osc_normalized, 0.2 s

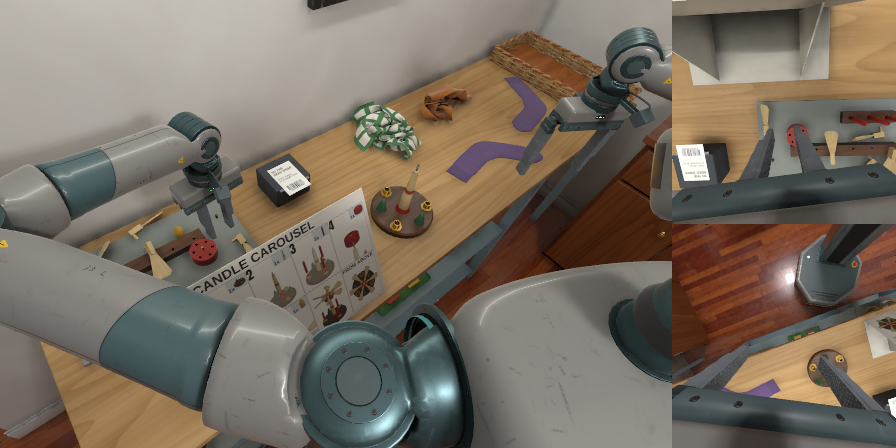R 501 -327 325, 0 0 -100, 0 100 0, 128. L 524 409 178, 0 -1 -100, -57 82 -1, 36. Base. Camera -1 299 885, 57 -17 -80, -18 -98 9

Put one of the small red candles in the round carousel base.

[0.000, 0.002, 0.001, 0.000, 0.000, 0.000, -1.00, -0.147, 0.313, -0.046, -0.004, 0.000, 0.249, 0.44, 0.000, 0.000, 0.000]
